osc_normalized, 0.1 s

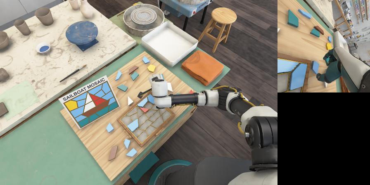R 308 -557 64, -25 -15 -96, 46 -89 2, 35, tips 15 12 124, 15 81 126, 7 44 74, -10 41 66, -21 39 60. Base. Camera 330 -31 924, 8 -48 -87, -99 -13 -1

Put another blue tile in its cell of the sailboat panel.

[0.000, 0.000, -0.063, 0.000, 0.000, 0.000, 0.41, 0.000, 0.000, 0.000, 0.000, 0.000, 0.000, 0.000, 0.000, 0.000, 0.000, 0.000, 0.000, 0.000, 0.000, 0.000, 0.000, 0.000, 0.000]
